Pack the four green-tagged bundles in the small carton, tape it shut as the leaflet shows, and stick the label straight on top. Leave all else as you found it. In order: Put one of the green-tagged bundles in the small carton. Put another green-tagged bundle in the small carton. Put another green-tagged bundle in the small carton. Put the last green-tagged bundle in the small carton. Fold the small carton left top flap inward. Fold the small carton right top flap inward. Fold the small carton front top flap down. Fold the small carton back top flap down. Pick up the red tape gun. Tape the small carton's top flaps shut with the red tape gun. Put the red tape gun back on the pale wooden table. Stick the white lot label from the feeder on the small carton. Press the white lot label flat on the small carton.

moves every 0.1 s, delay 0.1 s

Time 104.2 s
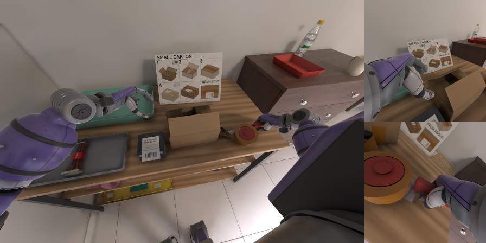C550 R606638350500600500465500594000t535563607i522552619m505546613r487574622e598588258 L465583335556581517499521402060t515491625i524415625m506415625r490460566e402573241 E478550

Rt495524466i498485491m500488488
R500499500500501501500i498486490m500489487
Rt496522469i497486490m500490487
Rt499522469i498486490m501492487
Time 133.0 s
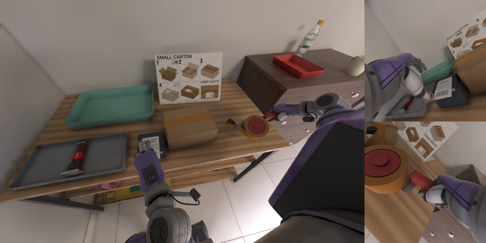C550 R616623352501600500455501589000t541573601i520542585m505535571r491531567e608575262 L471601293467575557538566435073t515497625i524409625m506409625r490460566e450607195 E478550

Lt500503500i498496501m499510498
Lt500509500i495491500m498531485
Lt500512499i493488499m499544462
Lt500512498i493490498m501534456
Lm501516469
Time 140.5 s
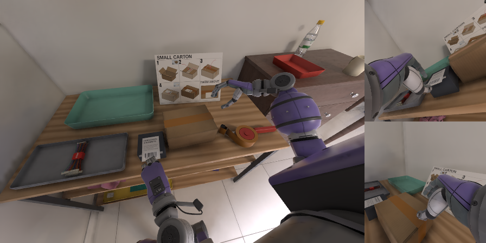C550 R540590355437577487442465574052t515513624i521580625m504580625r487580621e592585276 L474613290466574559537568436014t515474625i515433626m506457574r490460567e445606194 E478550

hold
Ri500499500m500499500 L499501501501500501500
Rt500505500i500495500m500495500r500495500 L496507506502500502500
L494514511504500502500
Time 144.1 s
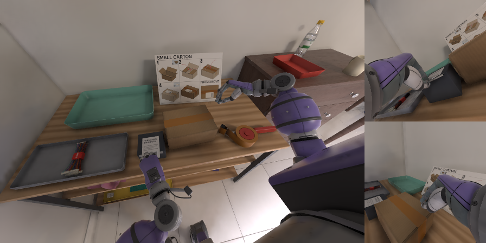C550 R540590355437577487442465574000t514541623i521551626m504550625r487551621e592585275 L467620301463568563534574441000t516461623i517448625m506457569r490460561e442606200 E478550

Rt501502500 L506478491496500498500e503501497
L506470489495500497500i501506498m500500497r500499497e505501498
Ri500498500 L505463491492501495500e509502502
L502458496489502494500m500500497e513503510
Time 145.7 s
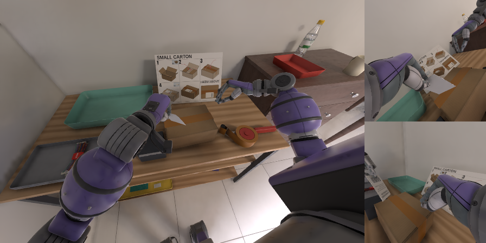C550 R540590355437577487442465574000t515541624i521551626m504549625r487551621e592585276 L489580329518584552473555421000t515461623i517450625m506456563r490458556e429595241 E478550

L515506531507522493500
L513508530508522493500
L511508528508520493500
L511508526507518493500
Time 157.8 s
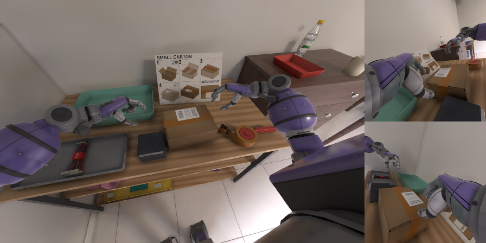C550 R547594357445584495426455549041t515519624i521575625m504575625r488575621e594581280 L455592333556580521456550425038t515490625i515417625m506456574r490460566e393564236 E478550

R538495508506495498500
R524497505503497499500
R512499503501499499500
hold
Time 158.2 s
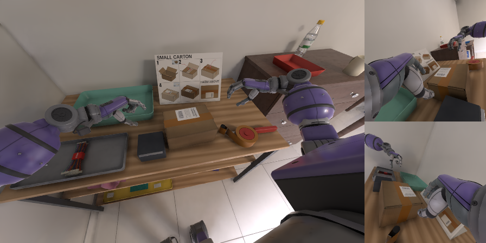C550 R561592360447585498422452541041t515519624i521575625m504575625r488575621e596576284 L455592333556581521456550425038t515490625i515417625m506456574r490460566e393564236 E478550

hold
hold
hold
hold
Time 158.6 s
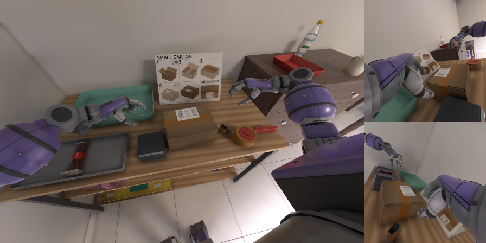C550 R562592360447585498422453541041t515519624i521575625m504575625r488575621e596576284 L455592333556581521456550425038t515490625i515417625m506456574r490460566e394564237 E478550

hold
hold
hold
hold
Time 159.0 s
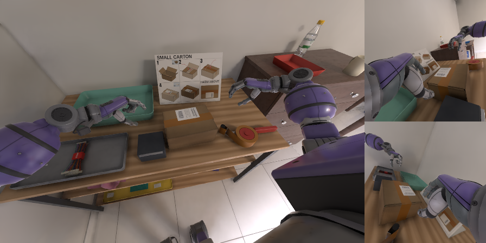C550 R562592360447585498422453541041t515519624i521575625m504575625r488575621e596576284 L455592333556581521456550425038t515490625i515417625m506456574r490460566e394564237 E478550

done
